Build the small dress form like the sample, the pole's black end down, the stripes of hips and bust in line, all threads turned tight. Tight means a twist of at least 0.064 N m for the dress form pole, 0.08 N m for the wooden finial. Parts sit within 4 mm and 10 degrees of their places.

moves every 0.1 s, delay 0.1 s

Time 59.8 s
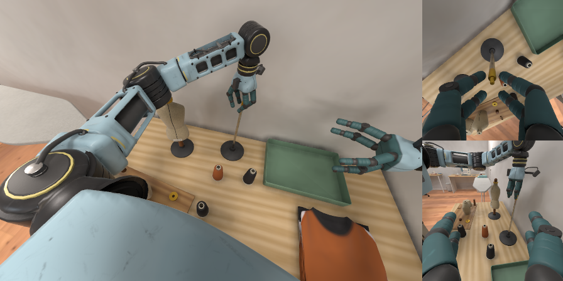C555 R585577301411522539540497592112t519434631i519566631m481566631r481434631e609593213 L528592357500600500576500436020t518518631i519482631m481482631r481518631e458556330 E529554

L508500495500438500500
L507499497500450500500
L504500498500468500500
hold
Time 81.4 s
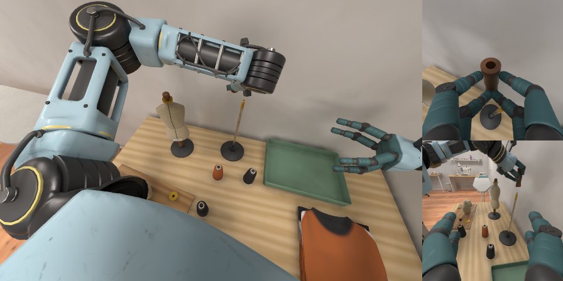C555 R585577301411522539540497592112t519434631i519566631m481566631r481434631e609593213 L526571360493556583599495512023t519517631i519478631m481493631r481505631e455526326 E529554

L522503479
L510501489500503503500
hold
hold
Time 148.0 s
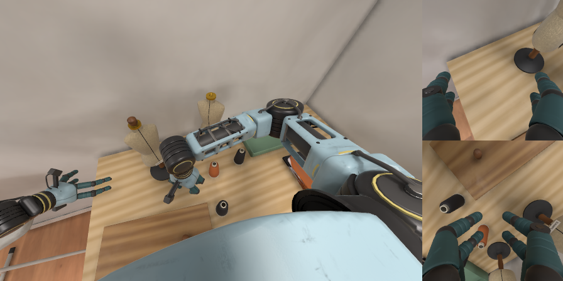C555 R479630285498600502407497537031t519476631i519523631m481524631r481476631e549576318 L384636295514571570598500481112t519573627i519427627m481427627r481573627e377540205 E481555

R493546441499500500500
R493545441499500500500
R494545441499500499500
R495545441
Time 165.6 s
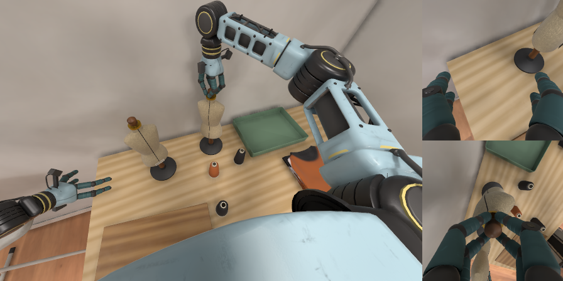C555 R500586368499600499567500426003t518491632i519510631m481511631r481491632e561545323 L384636295514571570598500481112t519573627i519427627m481427627r481573627e377540205 E481555

Rt500504498i500496498m500496498r500505498
Rt500508496i500490495m500488495r500512494
Rt500513494i500483491m500482491r500519490
Rt500512493i500482490m500481490r500520489
R502499499501506500500t500512494m500482491
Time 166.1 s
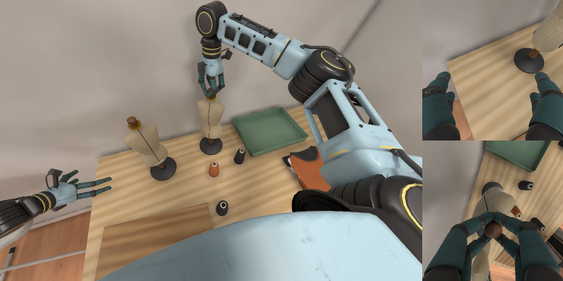C555 R500586368499600499567500426000t519495630i519507630m481507630r481494630e561545323 L384636295514571570598500481112t519573627i519427627m481427627r481573627e377540205 E481555

R502498499501517500500m500483491
R502498499500533500500
R502498499500550500500i500483491e497498501
R502499499500563500500
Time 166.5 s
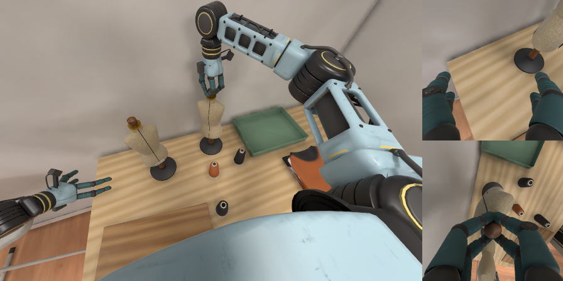C555 R500586368499600500550500413000t519496630i519507630m481506630r481495630e561545323 L384636295514571570598500481112t519573627i519427627m481427627r481573627e377540205 E481555

R501499499500570500500
R502499499500573500500e498498500
R502499499500574500500
R502499499500574500500
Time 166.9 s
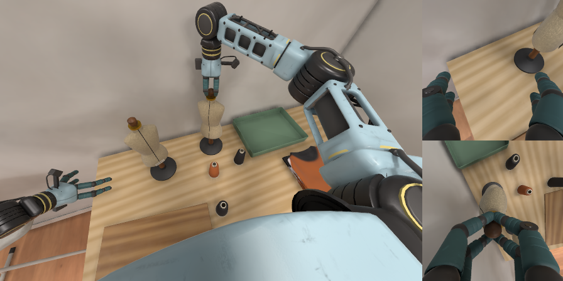C555 R500587368500600500487500401000t519496630i519507630m481506630r481495630e561546323 L384636295514571570598500481112t519573627i519427627m481427627r481573627e377541205 E481555

R501499499500574500500
R501499499500574500500e497499500
R501499499500574500500
R502499499500574500500
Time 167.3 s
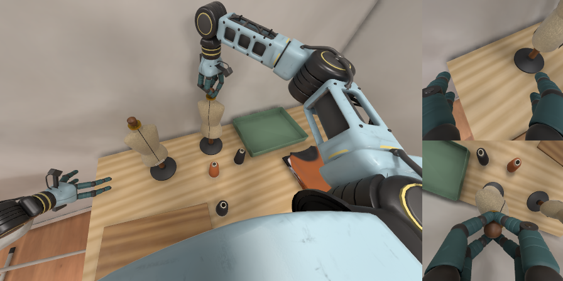C555 R500586368500600500419500442000t519496630i519507630m481506630r481495630e561545323 L384636295514571570598500481112t519573627i519427627m481427627r481573627e377540205 E481555

R501499499500574500500
R501499499500574500500e497499500
R501499499500574500500
R502499499500574500500
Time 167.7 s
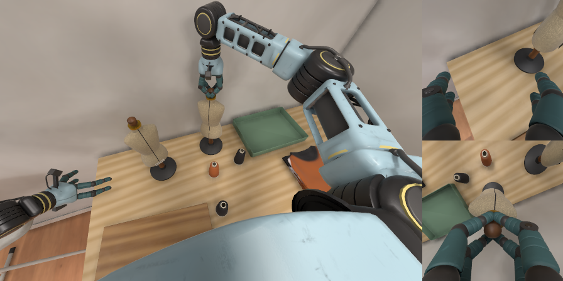C555 R500586368501600500404501529000t519496630i519507630m481506630r481495630e560545323 L384636295514571570598500481112t519573627i519427627m481427627r481573627e377540205 E481555

R501499499501574501500
R501499499501574500500e500499499
R501499499501574500500
R502499499500574500500
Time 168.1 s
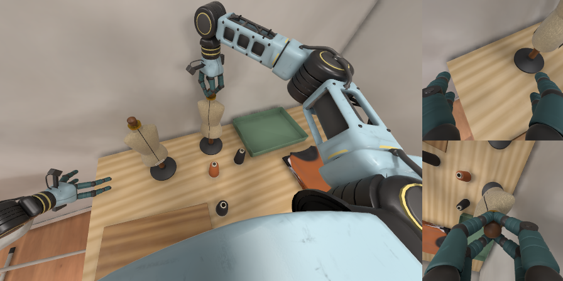C555 R500586368501600500446500584000t519496630i519507630m481506630r481495630e561545323 L384636295514571570598500481112t519573627i519427627m481427627r481573627e377540205 E481555

R501499499500574501500
R502499499500574501500e500499500
R502499499500574500500
R502499499500574500500
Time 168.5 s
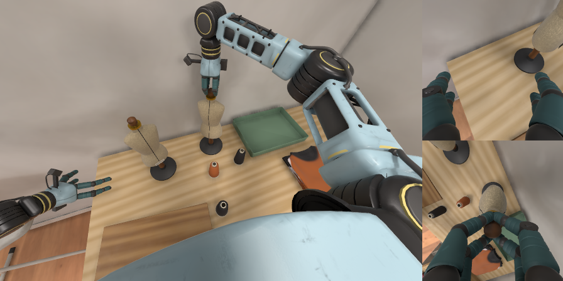C555 R500586368500600500524500597000t519496630i519507630m481506630r481495630e561545323 L384636295514571570598500481112t519573627i519427627m481427627r481573627e377540205 E481555

R501499499500574500500
R501499499500574500500e499499500
R502499499500574500500
R502499499500568500500
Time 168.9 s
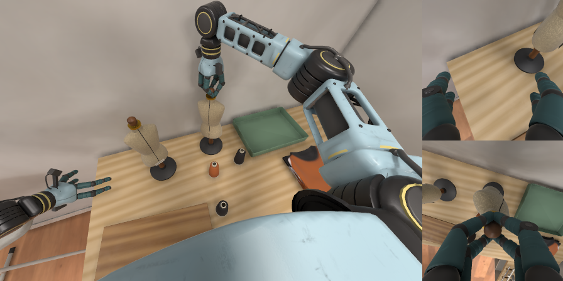C555 R500586368500600499587500549000t519496630i519507630m481506630r481495630e561545323 L384636295514571570598500481112t519573627i519427627m481427627r481573627e377540205 E481555

R502499499500557500500
R501499499500541500500
hold
hold
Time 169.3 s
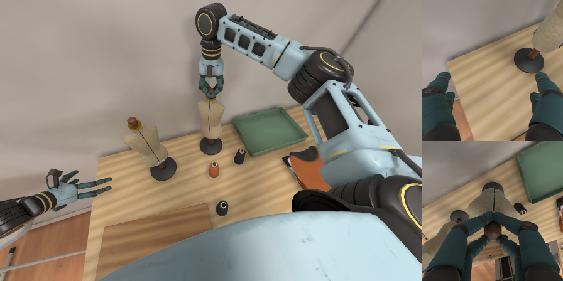C555 R500587368500600499599500484000t519496630i519507630m481506630r481495630e561546323 L384636295514571570598500481112t519573627i519427627m481427627r481573627e377541205 E481555

hold
R502499499500501500500
hold
hold
Rt499510495r500517491
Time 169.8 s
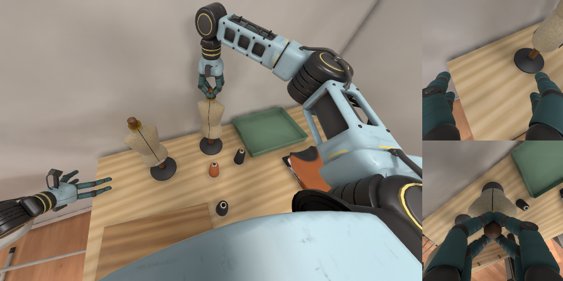C555 R500587368500600499597500475000t519496630i519507630m481506630r481495630e561546323 L384636295514571570598500481112t519573627i519427627m481427627r481573627e377541205 E481555

R502499499500498500500t499505497i500489494m500490494r500511494
R502499499500488500500t499496500i500500499m500501499r500499499
R501499499500476500500t499489501i500508501m500509501r500490501
R501499499500458500500t499488501i500508501m500510501r500490501e497498500
R501499499500443500500t499489501i500508501m500510502r500490501
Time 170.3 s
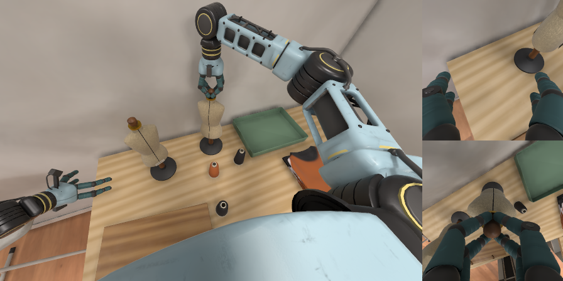C555 R500587368500600499600500490005t519489630i519511630m481510630r481490631e561546323 L384636295514571570598500481112t519573627i519427627m481427627r481573627e377541205 E481555

R501499499500433500500t500496501m500505501
R501499499500428501500i500502500m500501500r500498500
R502499499500427501500t500501500e499498500
R502500499500426501500r500501500
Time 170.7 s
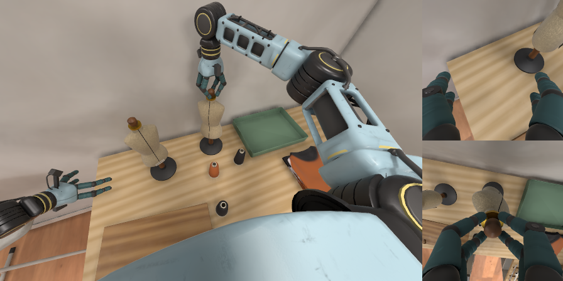C555 R500587368500600499575500566018t518483632i519516631m481516631r481483631e560546323 L384636295514571570598500481112t519573627i519427627m481427627r481573627e377541205 E481555

R502499499500426500500
R502500499500426500500t500501500
R501499499500426500500e498499500
R501500499500426500500
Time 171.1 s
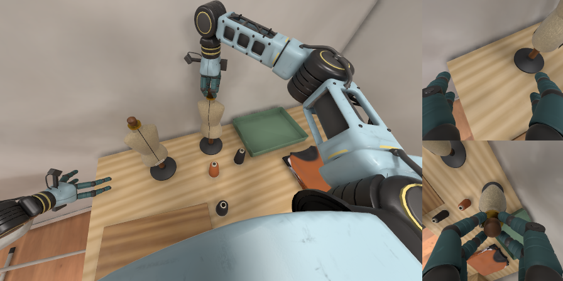C555 R500586368501600500514500599017t518484631i519516631m481516631r481484631e560545323 L384636295514571570598500481112t519573627i519427627m481427627r481573627e377540205 E481555

R501500499500426500500
R502500499500426500500
R502499499500427500500e501499499
R502499499500427500500
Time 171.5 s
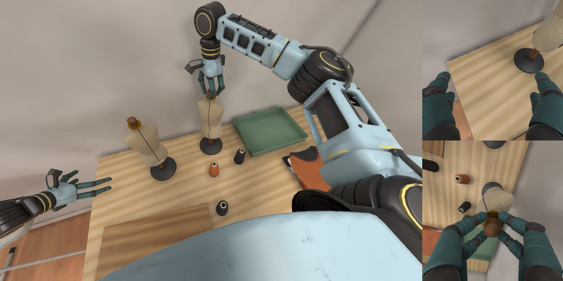C555 R500586368501600500437500578016t518484631i519516631m481516631r481484631e561545323 L384636295514571570598500481112t519573627i519427627m481427627r481573627e377541205 E481555

R501499499500426500500
R501499499500426500500
R501500499500426500500e499499500
R502500499500426500500
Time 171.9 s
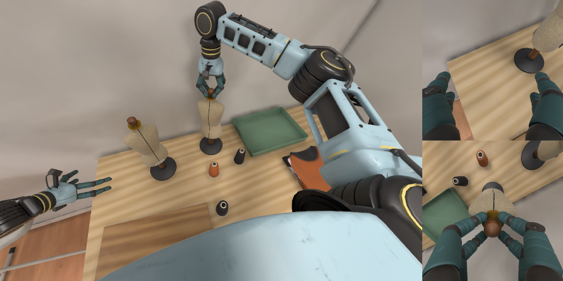C555 R500586368500600501400500508016t518484631i519516631m481516631r481484631e561545323 L384636295514571570598500481112t519573627i519427627m481427627r481573627e377540205 E481555

R502500500500426500500
R502499499500426500500
R502499499500427500500e499498500
R501499499500427500500
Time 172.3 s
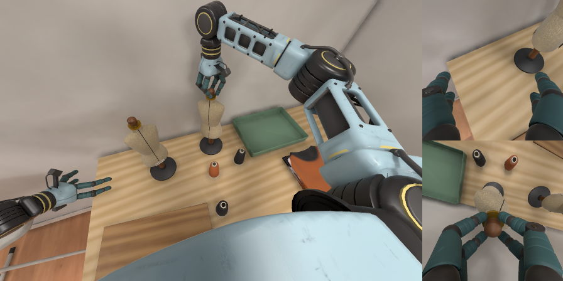C555 R500586368500600500433500426016t518484631i519516631m481516631r481484631e561545323 L384636295514571570598500481112t519573627i519427627m481427627r481573627e377540205 E481555

R501499499500426500500
R501499499500426500500
R502499499500426500500
R502500499500428500500e498499500
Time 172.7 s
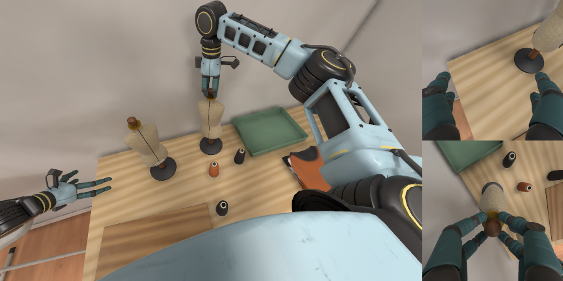C555 R500586368500600500497500400016t518484631i519516631m481516631r481484631e561545323 L384636295514571570598500481112t519573627i519427627m481427627r481573627e377540205 E481555

R502500499500438500500
R501500499500450500500
R501499499500468500500
hold
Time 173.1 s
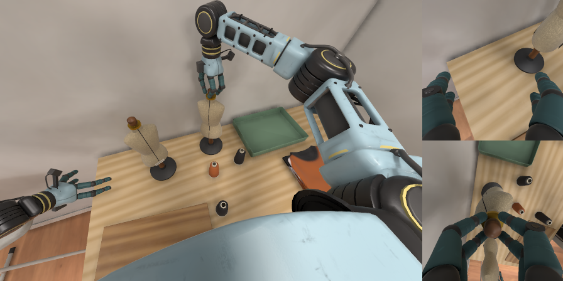C555 R500586368500600499563500422016t518484631i519516631m481516631r481484631e561545323 L384636295514571570598500481112t519573627i519427627m481427627r481573627e377540205 E481555

hold
hold
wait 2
Rt500505500i500495500m500495500r500505500
hold
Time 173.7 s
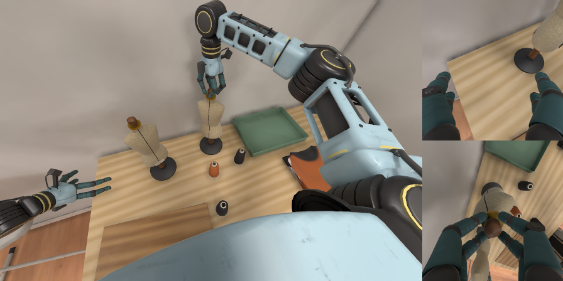C555 R500586368500600499567500426016t518484631i519516631m481516631r481484631e561545323 L384636295514571570598500481112t519573627i519427627m481427627r481573627e377540205 E481555

Rt500506500i500495500r500505500
Rt500506500i500495500m500495500r500505500
Rt500506500i500495500m500495500r500505500
Rt500505500i500495500m500495500r500505500
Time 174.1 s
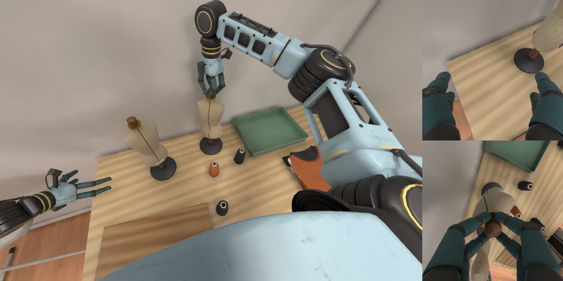C555 R500586368500600499567500425003t518491632i519510631m481511631r481490631e561545323 L384636295514571570598500481112t519573627i519427627m481427627r481573627e377540205 E481555

Ri500495500m500495500r500500499
Rt500504498i500497498m500496498r500504498
Rt500508496i500490495m500489495r500512495
Rt500513493i500483491m500483491r500519491
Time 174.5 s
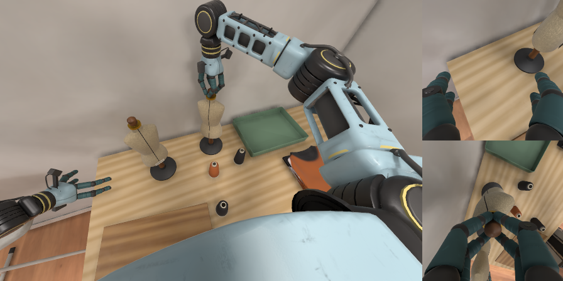C555 R500586368500600499567500425000t519493632i519508632m481509632r481490631e561545323 L384636295514571570598500481112t519573627i519427627m481427627r481573627e377540205 E481555

R502499499500506501500t500514493i500481490m500480490r500520490
R502499499500517501500
R502499499501533500500m500482490
R502499499500550500500
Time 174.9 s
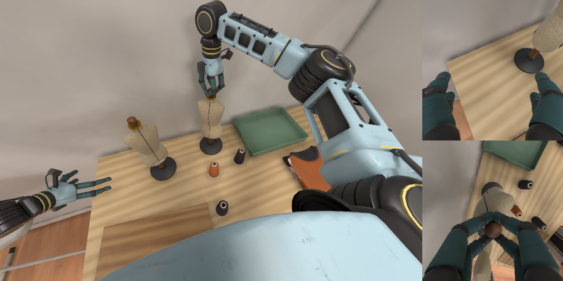C555 R500586368499600499559500419000t519496631i519507631m481506631r481495630e561545323 L384636295514571570598500481112t519573627i519427627m481427627r481573627e377540205 E481555

R502499499500563500500e499498500
R501499499500570500500
R501499499500573500500
R502499499500574500500
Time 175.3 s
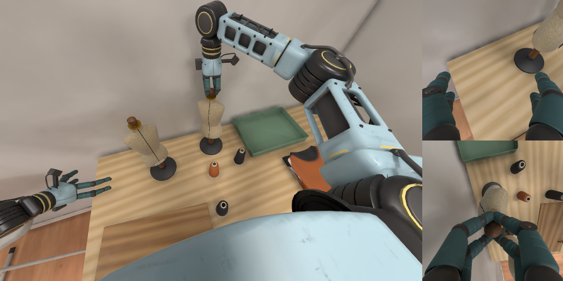C555 R500586368500600500506500400000t519496631i519507631m481506631r481495630e561545323 L384636295514571570598500481112t519573627i519427627m481427627r481573627e377540205 E481555

R502499499500574500500e500499499
R502499499500574500500
R501499499500574500500
R501499499500574500500
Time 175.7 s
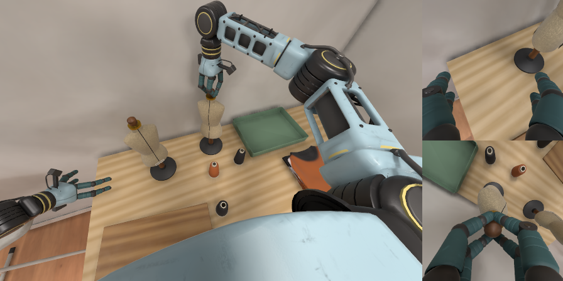C555 R500586368500600500425500434000t519496631i519507631m481506631r481495630e561545323 L384636295514571570598500481112t519573627i519427627m481427627r481573627e377540205 E481555

R501499499500574500500e499499499
R501499499500574500500
R501499499500574500500
R501499499500574500500
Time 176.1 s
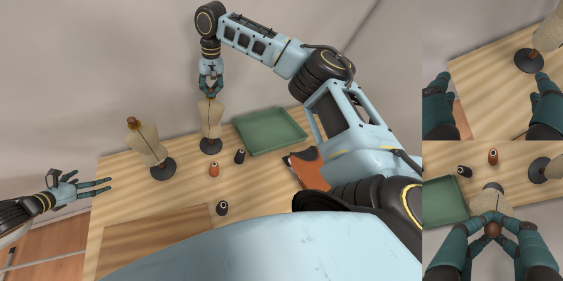C555 R500586368500600500400501499000t519496631i519507631m481506630r481495630e561545323 L384636295514571570598500481112t519573627i519427627m481427627r481573627e377540205 E481555

R501499499500574500500e499499499
R502499499501574500500
R502499499501573500500
R501499499500573500500
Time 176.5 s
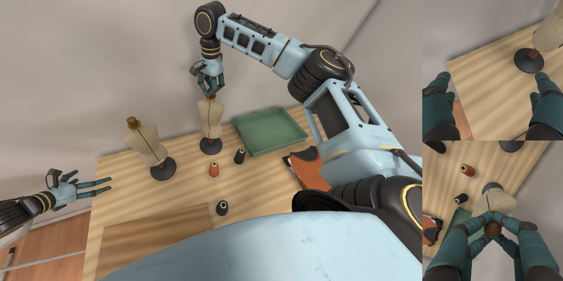C555 R500586368501600500438501579000t519496631i519507631m481506630r481495630e561545323 L384636295514571570598500481112t519573627i519427627m481427627r481573627e377540205 E481555

R501499499500574501500
R501499499500574500500e498499500
R502499499500574500500
R502500499500574500500
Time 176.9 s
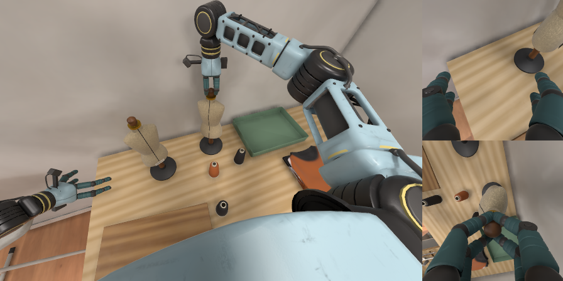C555 R500586368500600499514501599000t519496631i519507631m481506630r481495630e560545323 L384636295514571570598500481112t519573627i519427627m481427627r481573627e377540205 E481555

R502500499501574500500
R502499499501574500500e498499501
R502499499500574500500
R501499499500574500500
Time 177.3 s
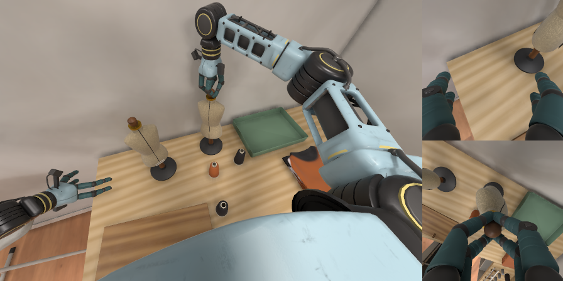C555 R500587368500600500582500558000t519496631i519507631m481506630r481495630e561546323 L384636295514571570598500481112t519573627i519427627m481427627r481573627e377541205 E481555

R502500499500568500500
R501499499500557500500e498498500
R502499499500541500500
hold
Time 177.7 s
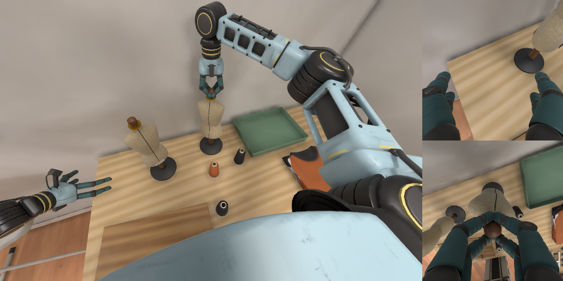C555 R500586368500600499600500496000t519496631i519507631m481506630r481495630e561546323 L384636295514571570598500481112t519573627i519427627m481427627r481573627e377541205 E481555

hold
hold
R502499499500501500500
hold
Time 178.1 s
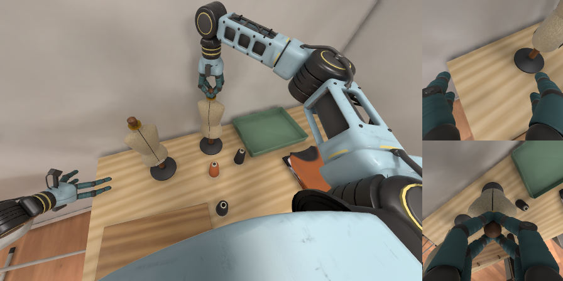C555 R500586368500600499597500476000t519496631i519507631m481506630r481495630e561545323 L384636295514571570598500481112t519573627i519427627m481427627r481573627e377540205 E481555

hold
Rt499512494m500483491r500517491
R501499499500498500500t499507496i500488494m500489494r500511494
R501499499500488500500t499496499i500500498m500500498r500499499
R502499499500476500500t499489500i500508500m500509500r500490500
R502499499500458501500i500509501m500510501r500489501
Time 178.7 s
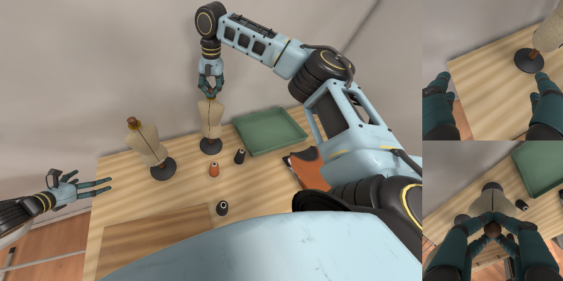C555 R500586368500600499598500482000t519493630i519508630m481507630r481493630e561545323 L384636295514571570598500481112t519573627i519427627m481427627r481573627e377540205 E481555

R502499499500443501500t500491501i500509501m500510501r500489501
R501500499500433500500t500496501i500505501m500505501r500494501e499499499
R501500499500428500500t500499500i500502500m500501500r500499500
R501500499500427500500r500501500
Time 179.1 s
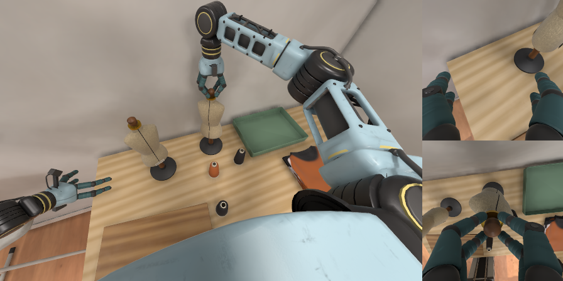C555 R500586368500600499591500541017t519483631i519516631m481517631r481483631e561545323 L384636295514571570598500481112t519573627i519427627m481427627r481573627e377540205 E481555

R501499499500426500500
R501499499500426500500e498499500
R502499499500426500500
R502500499500426500500
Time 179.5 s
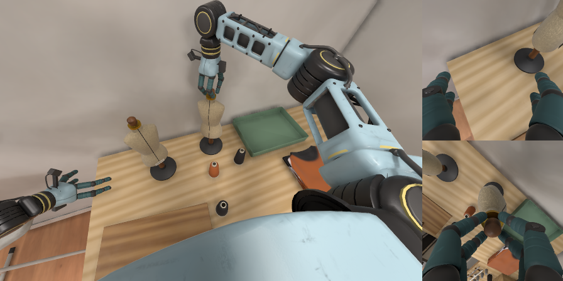C555 R500586368501600500543500590017t519484631i519517631m481517631r481484631e560545323 L384636295514571570598500481112t519573627i519427627m481427627r481573627e377540205 E481555

R502500499500427500500
R501500499500427500500e499499500
R501499499500426500500
R501499499500426500500
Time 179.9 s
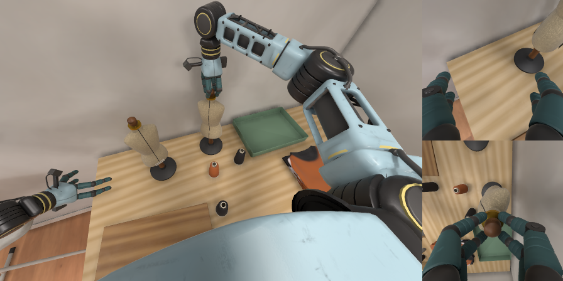C555 R500586368501600500464500593017t519484631i519517631m481517631r481484631e561545323 L384636295514571570598500481112t519573627i519427627m481427627r481573627e377541205 E481555

R502499499500426500500
R502500499499426500500e498499500
R502500500499426500500
R502499500500427500500
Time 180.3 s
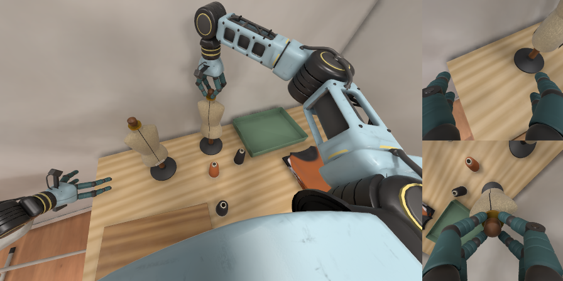C555 R500586368500600500404500528017t519484631i519517631m481517631r481484631e561545323 L384636295514571570598500481112t519573627i519427627m481427627r481573627e377541205 E481555

R501499499500427500500
R501499499500426500500
R501499499500426500500e498498500
R502499499500426500500
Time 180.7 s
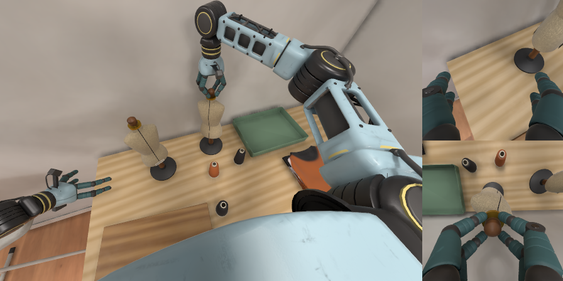C555 R500586368500600500413500450017t519484631i519517631m481517631r481484631e561545323 L384636295514571570598500481112t519573627i519427627m481427627r481573627e377540205 E481555

R502499499500426500500
R502500499500426500500
R501500499500426500500
R501500499500427500500e498499500
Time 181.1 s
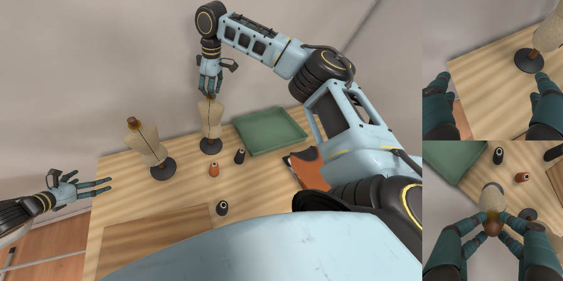C555 R500586368500600500477500403017t519484631i519517631m481517631r481484631e561545323 L384636295514571570598500481112t519573627i519427627m481427627r481573627e377540205 E481555

R501499499500428501500
R502499499500438501500
R502499499500450501500
R502500499500469500500
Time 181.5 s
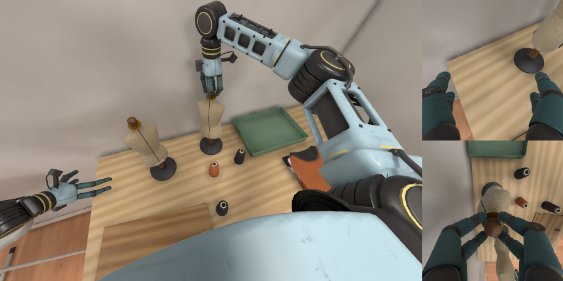C555 R500586368499600499550500413017t519484631i519517631m481517631r481484631e561545323 L384636295514571570598500481112t519573627i519427627m481427627r481573627e377541205 E481555

R501500499501483500500
hold
hold
R502499499500500500500
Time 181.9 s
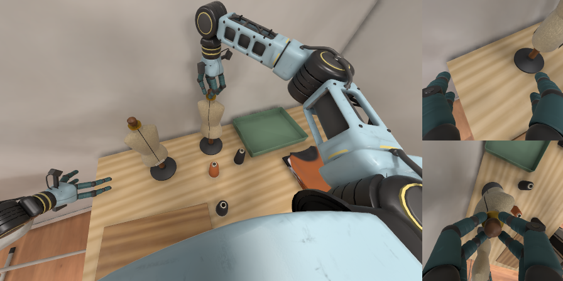C555 R500586368500600500567500426017t519484631i519517631m481517631r481484631e561546323 L384636295514571570598500481112t519573627i519427627m481427627r481573627e377541205 E481555

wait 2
Rt500504500i500495500m500495500r500505500
hold
Rt500504500r500505500
Rt500504500i500495500m500495500r500505500
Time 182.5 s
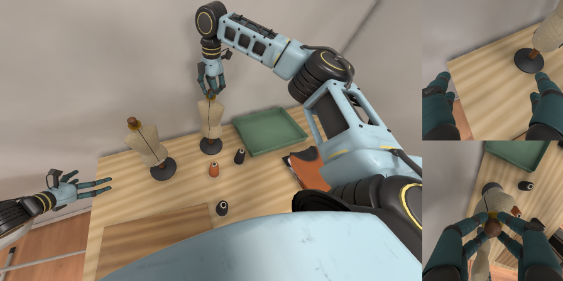C555 R500586368500600500567500425011t519487631i519514631m481513631r481487631e561546323 L384636295514571570598500481112t519573627i519427627m481427627r481573627e377541205 E481555

Rt500504500i500495500m500495500r500505500
Rt500504500i500495500m500495500r500505500
Rt500500501i500495500m500501500r500505500
Rt500501500i500498499m500498499r500502499
